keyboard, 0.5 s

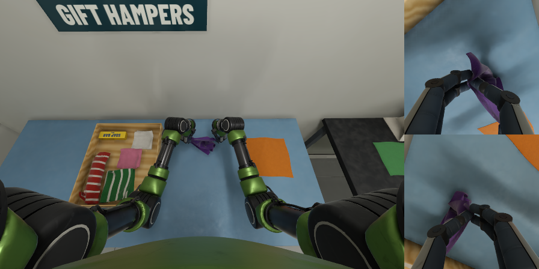R 89 841 453, 0 100 1, 65 0 -76, 0, tips 0 -7 146, 12 5 148, -12 4 147. L -73 840 452, -1 100 0, 60 1 80, 0, tips 0 6 142, 12 -7 144, -12 -8 144. Base. Head 0 60. Camera 989, 0 87 49, 100 0 0

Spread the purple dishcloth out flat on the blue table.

R> r50 s7 L> d1 r50 s8 e1
